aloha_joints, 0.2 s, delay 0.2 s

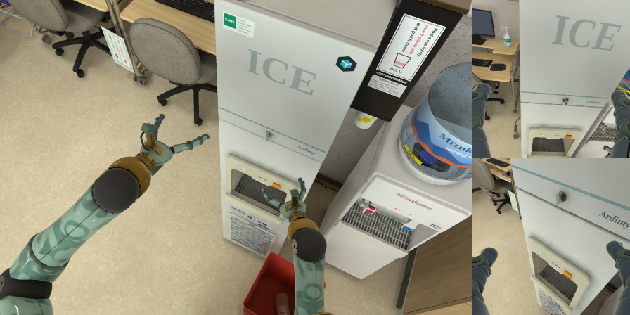R joints -13 4 24 135 23 -54 74, 360 -283 1272, 93 -9 -34, -7 -99 8, 79, tips 0 -45 96, 0 45 96. L joints 65 21 -52 113 -141 55 -54, 441 -84 1485, 64 -74 -21, -74 -67 8, 83, tips 0 50 96, 0 -49 97. Torso joints 719. Camera 61 -53 2021, 47 -17 -87, -31 -95 2
[1.128, 0.370, -0.903, 1.973, -2.469, 0.952, -0.941, 1.00, 0.000, 0.050, 0.096, 0.000, -0.049, 0.097, -0.234, 0.077, 0.412, 2.348, 0.405, -0.943, 1.298, 0.95, 0.000, -0.045, 0.096, 0.000, 0.045, 0.096, 0.719]

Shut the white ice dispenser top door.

done
